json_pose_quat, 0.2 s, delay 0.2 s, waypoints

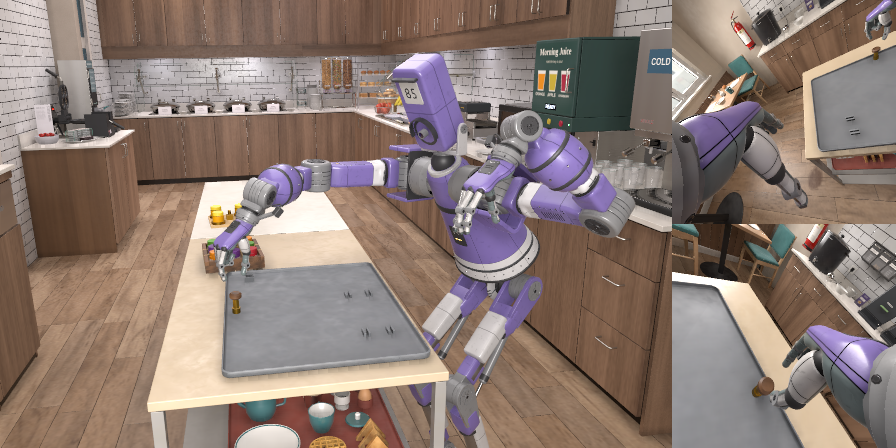R 745 -103 112, 0 0 -100, 99 15 0, 27, tips 15 18 124, 15 76 125, 6 43 74, -10 40 66. L 389 393 299, 0 0 -100, -100 0 0, 96, tips 15 12 123, 21 -106 124, 4 -106 125, -13 -107 122. Base. Camera 1301 1219 632, -53 -80 -27, -83 56 -2
{"right": {"position": [0.745, -0.103, 0.112], "rotation": [0.000, 0.652, 0.758, -0.001], "gripper": 0.027, "thumb": [0.015, 0.018, 0.124], "index": [0.015, 0.076, 0.125], "middle": [0.006, 0.043, 0.074], "ring": [-0.010, 0.040, 0.066]}, "left": {"position": [0.389, 0.393, 0.299], "rotation": [0.000, 0.707, -0.707, 0.000], "gripper": 0.096, "thumb": [0.015, 0.012, 0.123], "index": [0.021, -0.106, 0.124], "middle": [0.004, -0.106, 0.125], "ring": [-0.013, -0.107, 0.122]}, "base": [0.000, 0.000, 0.000]}

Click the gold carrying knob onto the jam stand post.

{"right": {"position": [0.748, -0.101, 0.092], "rotation": [0.003, 0.652, 0.758, 0.001], "gripper": 0.026, "middle": [0.006, 0.043, 0.073]}, "left": {"position": [0.388, 0.391, 0.300]}}
